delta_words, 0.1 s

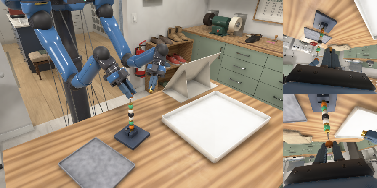R -47 457 749, 60 73 -33, 49 0 87, 23. L 54 488 863, -26 67 -69, 94 0 -35, 5. Base. Camera 730, 0 52 85, 100 0 0

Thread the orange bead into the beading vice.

R left 1 down 3 away 1 close 8 L right 0 close 5 B500500500
